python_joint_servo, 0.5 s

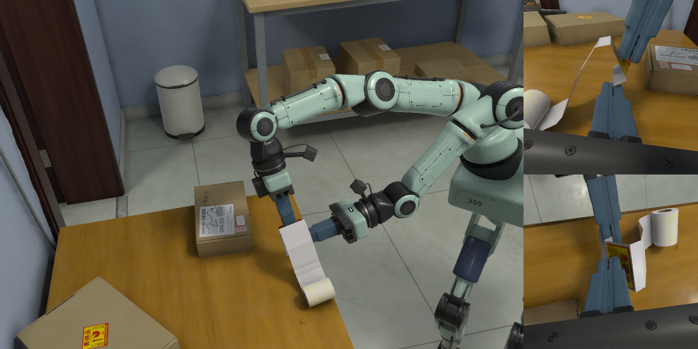R joints 32 47 25 31 -14 93 19, 466 -412 116, 6 35 -93, 65 70 30, 0. L joints -68 80 -37 74 -163 35 -3, 451 -373 74, 76 -62 -18, -65 -75 -16, 0. Torso joints 277. Camera 1183 48 875, -65 -47 -60, -55 83 -6
right.servo_j([0.563, 0.822, 0.443, 0.544, -0.249, 1.627, 0.334])
right.gripper.move(0.000)
left.servo_j([-1.190, 1.393, -0.644, 1.290, -2.851, 0.605, -0.044])
left.gripper.move(0.000)
torso.move(0.277)

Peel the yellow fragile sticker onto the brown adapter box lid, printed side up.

right.servo_j([0.561, 0.822, 0.442, 0.537, -0.250, 1.631, 0.335])
left.servo_j([-1.142, 1.361, -0.563, 1.294, -2.850, 0.621, -0.135])
torso.move(0.276)
